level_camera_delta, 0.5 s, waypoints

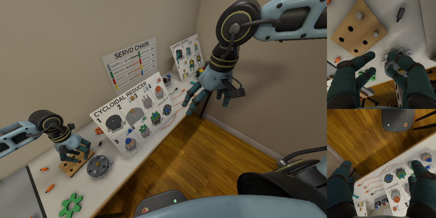R 140 278 262, 0 100 0, -96 0 -26, 112, tips 19 -66 131, 19 66 131, -19 66 131, -19 -66 131. L -375 533 180, 6 98 -17, 94 0 33, 23, tips 19 20 131, 19 -20 131, -19 -19 131, -19 19 131. Base. Camera 629, 0 76 65, 100 0 0

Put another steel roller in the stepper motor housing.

R500500500 L479537517501500501499t500500500i500501500m500501500r500500500 B500500500
